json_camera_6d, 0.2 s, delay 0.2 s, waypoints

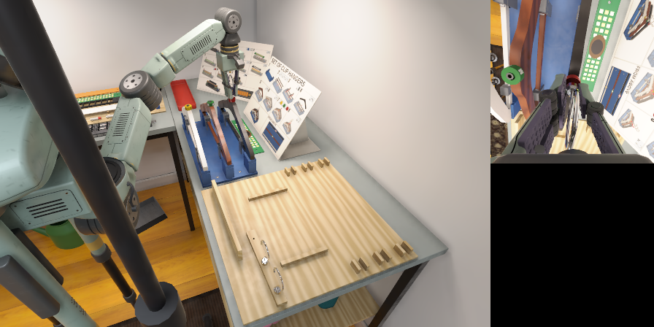R -51 -270 1037, 2 78 63, 87 -33 38, 16. Base. Camera 681, -3 -77 -63
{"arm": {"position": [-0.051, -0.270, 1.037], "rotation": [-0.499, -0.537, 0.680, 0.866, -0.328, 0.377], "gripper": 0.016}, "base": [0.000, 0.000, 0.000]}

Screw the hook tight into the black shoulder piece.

{"arm": {"position": [-0.050, -0.270, 1.037], "rotation": [0.295, -0.610, 0.735, 0.955, 0.170, -0.242], "gripper": 0.001}, "base": [0.000, 0.000, 0.000]}
